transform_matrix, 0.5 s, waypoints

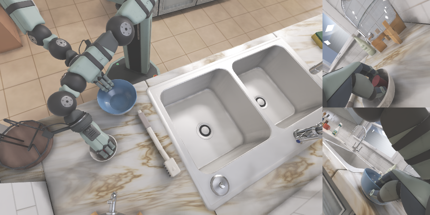R 480 139 958, -3 57 -82, 42 75 51, 0, tips 12 33 104, 17 45 105, 3 44 106, -11 44 102. L 715 220 945, 16 21 -96, -33 -91 -25, 20, tips 12 -22 104, 18 -56 105, 3 -53 106, -10 -49 102. Camera 748 376 1528, -40 -3 -92, -31 95 10
right matrix: -0.908 0.419 -0.026 0.480 0.330 0.751 0.572 0.139 0.259 0.511 -0.820 0.958; gripper: 0.000; thumb: 0.012 0.033 0.104; index: 0.017 0.045 0.105; middle: 0.003 0.044 0.106; ring: -0.011 0.044 0.102
left matrix: 0.930 -0.332 0.158 0.715 -0.360 -0.909 0.212 0.220 0.073 -0.254 -0.965 0.945; gripper: 0.020; thumb: 0.012 -0.022 0.104; index: 0.018 -0.056 0.105; middle: 0.003 -0.053 0.106; ring: -0.010 -0.049 0.102

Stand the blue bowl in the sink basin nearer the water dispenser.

right matrix: -0.908 0.419 -0.027 0.480 0.330 0.751 0.572 0.139 0.259 0.510 -0.820 0.958; thumb: 0.012 0.049 0.098; index: 0.016 0.033 0.100; middle: 0.004 0.038 0.103
left matrix: 0.936 -0.315 0.157 0.710 -0.343 -0.917 0.202 0.219 0.080 -0.243 -0.967 0.985; gripper: 0.035; thumb: 0.012 -0.016 0.104; index: 0.018 -0.064 0.105; middle: 0.003 -0.063 0.105; ring: -0.010 -0.063 0.102
